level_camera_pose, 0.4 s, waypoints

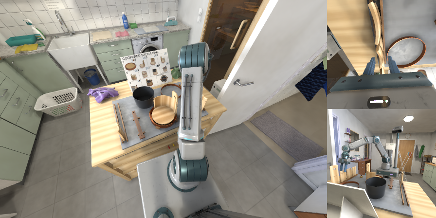R 216 545 718, -11 97 23, -91 0 -41, 36. Base. Head -18 51. Camera 1549, 0 78 63, 100 0 0
R554636430489597523409500459036 B500500500 E500500

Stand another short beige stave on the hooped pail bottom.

R554639429490597523409501459036
